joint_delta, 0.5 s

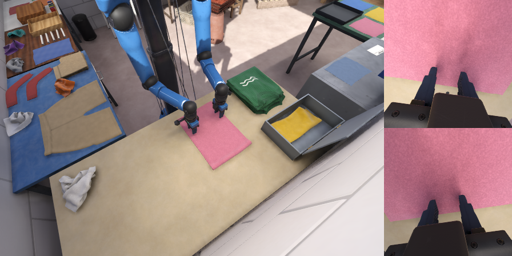R joints -16 2 95 0 -97 -74, 436 -115 839, 0 0 -100, 100 -1 0, 40. L joints -18 3 94 0 -97 -73, 438 99 840, 0 0 -100, -100 1 0, 41. Torso joints 756. Base. Camera 940 -389 1792, -46 25 -85, 56 83 -6

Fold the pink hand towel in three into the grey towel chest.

R499501456500544501500 L501500456501548495500 B500500500
